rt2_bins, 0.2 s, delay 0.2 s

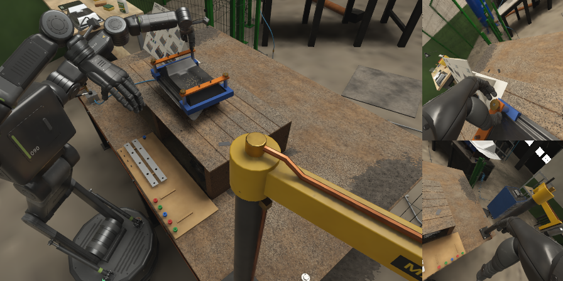R 431 71 639, 0 0 -100, 100 0 0, 96, tips 15 -12 123, 21 106 124, 4 106 125, -13 107 122, -28 104 102. L 297 835 394, 0 0 -100, 36 -93 0, 36, tips 15 -21 124, 24 -72 125, 6 -72 125, -10 -40 66, -22 -39 60. Base. Camera 885 -399 1090, -27 63 -73, 94 33 -5

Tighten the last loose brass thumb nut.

0 128 128 128 128 128 128 0 128 128 128 128 128 128 128 128 128 128 128 128 128 128 128 128 128 128 128 128 128 210 128 126 128 128 130 128 128 130 128 128 128 128 128 128 128 128 128 128
